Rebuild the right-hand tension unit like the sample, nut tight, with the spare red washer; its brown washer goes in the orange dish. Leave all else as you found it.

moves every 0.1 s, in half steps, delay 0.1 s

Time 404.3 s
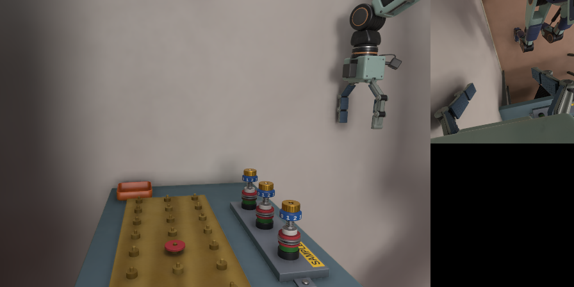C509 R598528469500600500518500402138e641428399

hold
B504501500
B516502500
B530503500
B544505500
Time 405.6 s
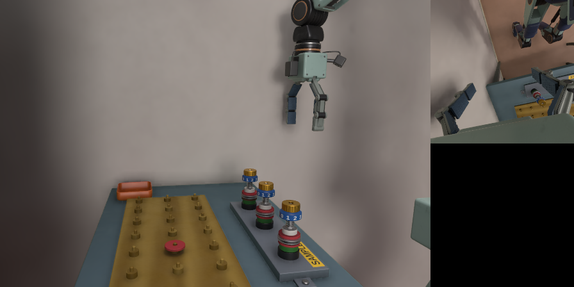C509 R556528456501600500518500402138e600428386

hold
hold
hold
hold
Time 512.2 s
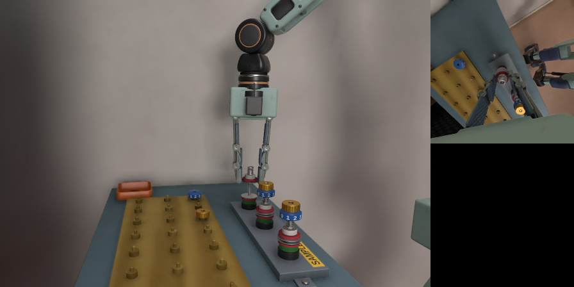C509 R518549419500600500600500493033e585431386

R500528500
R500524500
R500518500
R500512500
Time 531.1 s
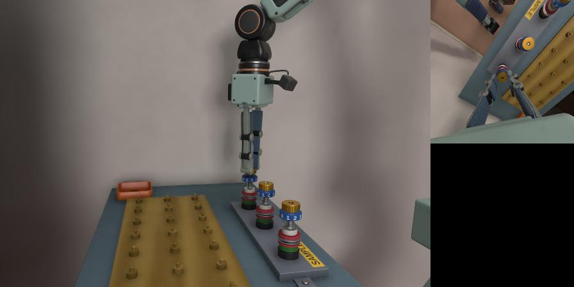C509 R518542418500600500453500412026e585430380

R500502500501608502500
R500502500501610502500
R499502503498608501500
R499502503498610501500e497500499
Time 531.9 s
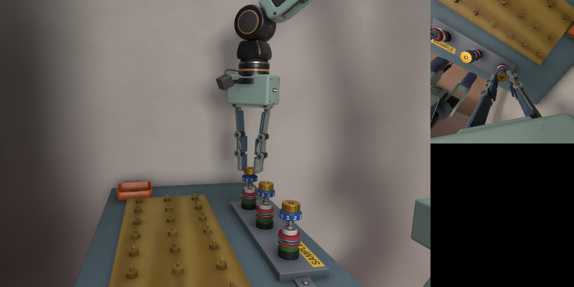C509 R518542418500600500424500565026e583430377

R501502502500610500500
R501502502500608500500
R500502500500604500500
R500502500500580500500
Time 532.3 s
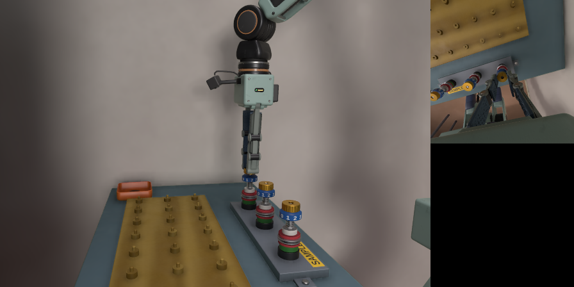C509 R518542418500600500496500600026e582430375

R500502500500554500500
R500502500500526500500
R500502500500508500500
hold
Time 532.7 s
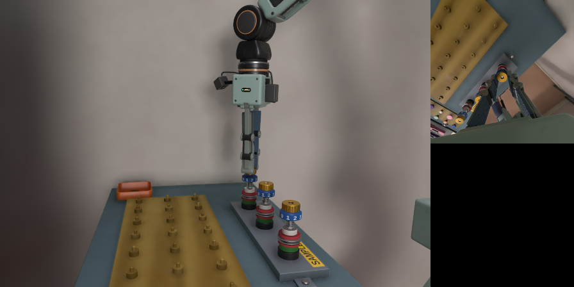C509 R518542418501600500539500592026e581431374

hold
R500504500500482500510
R500504500500460500500
R501502502500432500500
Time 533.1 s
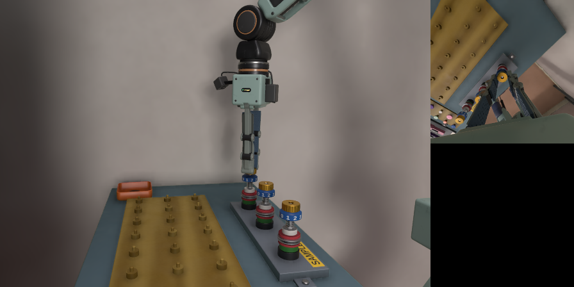C509 R518543418501600500535500594029e581431374

R500498500500408500500
R500498500500396500500
R500500500500394500500
R500500500500394500500
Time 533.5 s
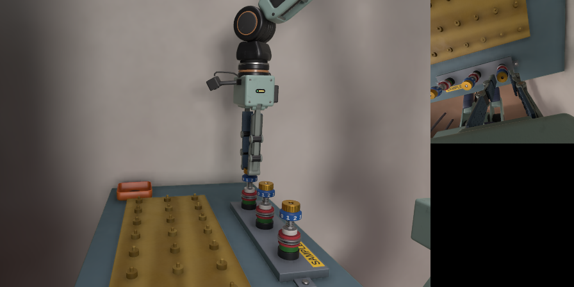C509 R518543418500600500482500598036e582430375

R500500500500394500500
R500500500500394500500
R500500500500396500500
R500500500500396500500
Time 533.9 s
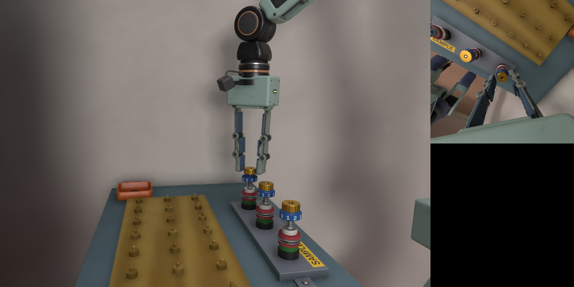C509 R518543419500600500411500545036e583430377

R500500500500394500500
R500500500500394500500
R500500500502394499500e509500514
R498500501502394499500
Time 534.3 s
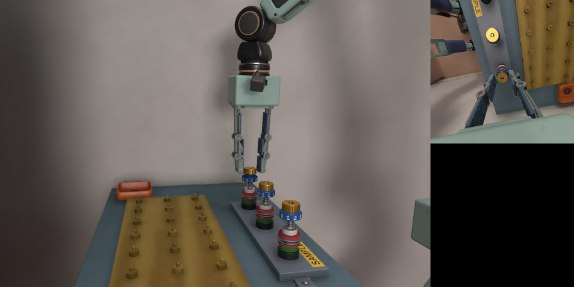C509 R518543419500600500406500467036e584430379

R498500501500394500500
R499500498500394500500
R502500499500394500500
R500500500500394500500
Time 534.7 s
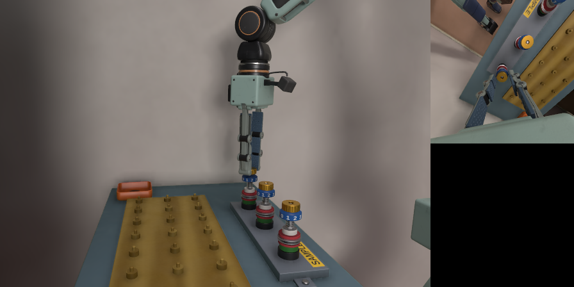C509 R518543419500600500458500409036e586430381

R500500500500394500500
R500500500502396499500
R500500500502394499500
R500500500500394500500
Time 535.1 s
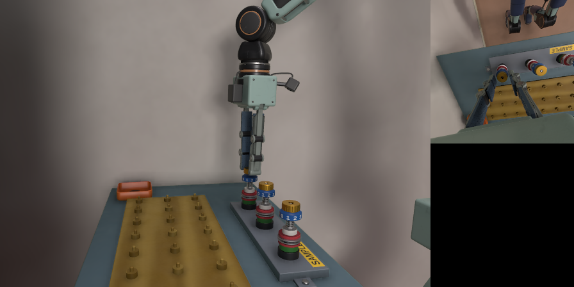C509 R518543419500600500538500407036e587430383

R501500502500392500500
R500500500500394500500
R500500500502394499500
R500500500502394499500
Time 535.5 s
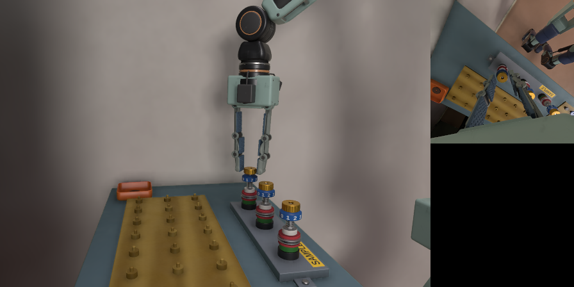C509 R518543419500600500589500454036e587430385

R500500500500394500500
R500500500500396500500
R500500500500398500500
R500500500500420500500
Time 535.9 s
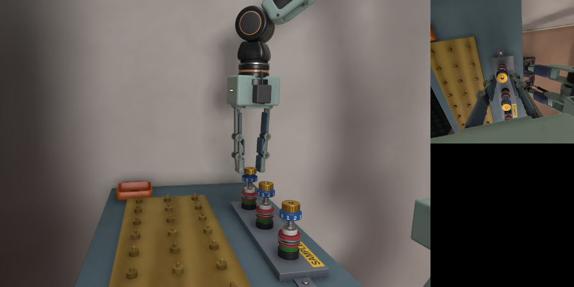C509 R518543419500600500591500541036e588430386

R500500500500448500485
R500500500500472500500
R500500500500488500500
hold
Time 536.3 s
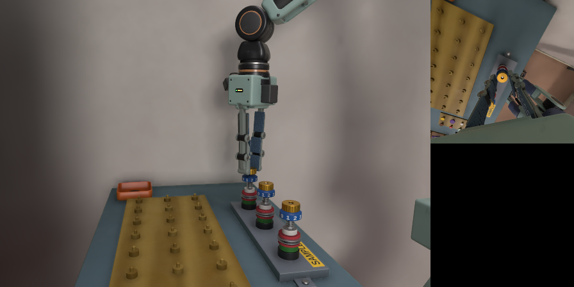C509 R518543419500600500565500576027e589431387

hold
hold
hold
R500500500500518500500
R500500500500540500500
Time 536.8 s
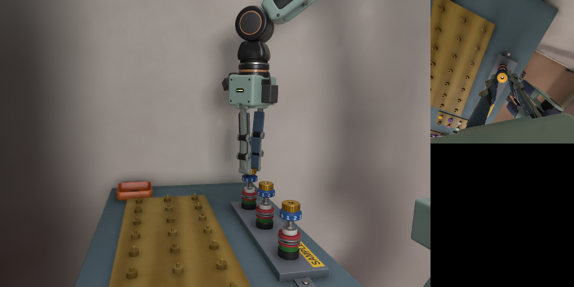C509 R518543419500600500563500578026e589431387

R500500500500568500500
R500500500500592500500
R500502500500606500500
R500502500500608500500
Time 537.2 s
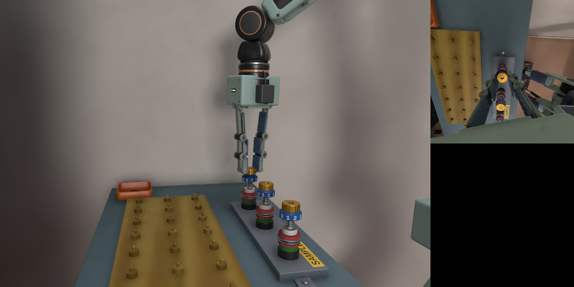C509 R518543419500600500588500548026e588430386

R500502500500606500500e499500498
R500502500500604500500
R500502500498608501500
R500502500498608501500
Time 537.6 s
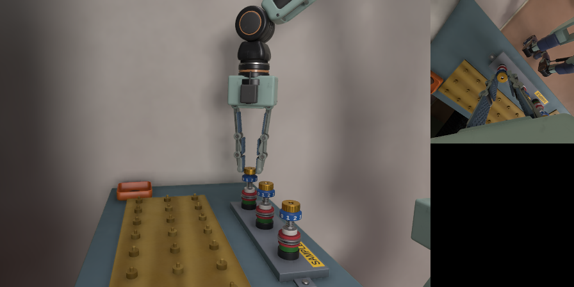C509 R518543419500600500592500460026e587430385

R500502500500606500500
R500502500500606500500
R498502501500606500500
R498502501500608500500
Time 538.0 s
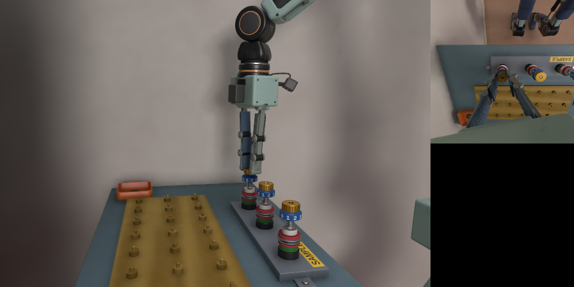C509 R518543419500600500543500410026e586430383

R498502501500606500500
R498502501501606502500
R498502501501606502500
R498502501498606501500
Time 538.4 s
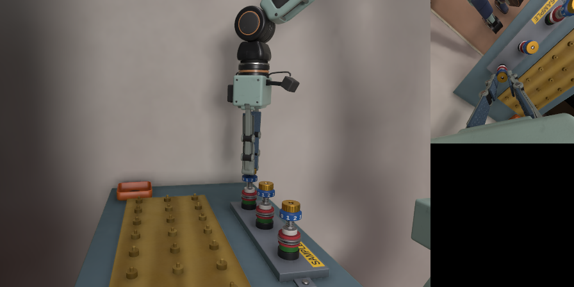C509 R518543418500600500455500411026e585430381

R498502501498606501500
R498502501501608502500
R499502503501606502500
R499502503500606500500
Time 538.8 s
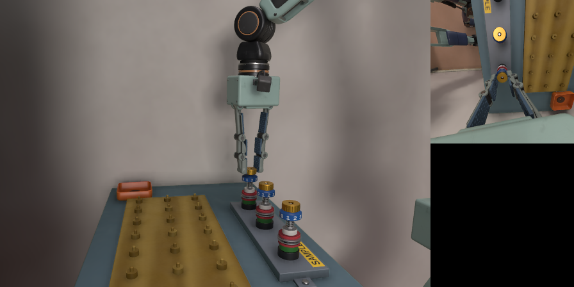C509 R518543418500600500404500472026e584430379

R499502503498606501500
R501502502501606502500
R501502502501606502500
R501502502501608502500e499500498
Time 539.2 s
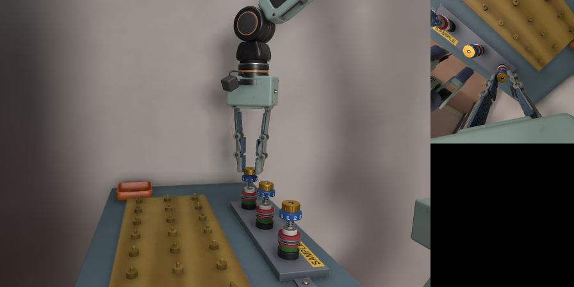C509 R518543418500600500413501550026e583431377

R501502502500608500500
R501502502500604500500
R501502502500606500500
R501502502500604500500
